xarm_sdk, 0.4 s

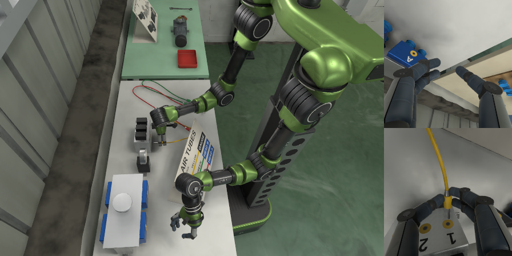R 498 -121 920, 1 20 -98, 10 97 20, 7, tips 0 -14 143, 12 10 146, -12 12 146. L 502 380 1021, 37 12 -92, -53 84 -10, 27, tips 0 22 146, 12 -21 147, -12 -21 147. Base. Camera 563 662 2057, -17 -59 -79, -97 23 4
right.set_servo_cartesian([498.1, -121.5, 919.8, 168.2, -0.7, 174.4])
right.set_gripper_position(50)
right.move_thumb(0.0, -14.0, 143.4)
right.move_index(11.5, 9.6, 146.0)
right.move_middle(-11.5, 11.6, 146.5)
left.set_servo_cartesian([501.5, 380.3, 1020.8, -173.6, 22.3, -145.3])
left.set_gripper_position(181)
left.move_thumb(0.0, 22.5, 145.7)
left.move_index(11.5, -21.4, 146.8)
left.move_middle(-11.5, -21.4, 146.8)
base.move(0.0, 0.0, 0.0)

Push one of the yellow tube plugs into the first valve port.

right.set_servo_cartesian([513.6, -125.1, 920.1, 168.1, -2.1, 173.3])
right.set_gripper_position(0)
right.move_thumb(0.0, 9.3, 131.5)
right.move_index(11.5, -10.2, 136.4)
right.move_middle(-11.5, -8.5, 137.2)
left.set_servo_cartesian([501.7, 380.3, 1020.8, -173.7, 22.3, -145.3])
left.set_gripper_position(185)
left.move_thumb(0.0, 22.7, 145.8)
left.move_index(11.5, -22.0, 146.8)
left.move_middle(-11.5, -22.0, 146.8)
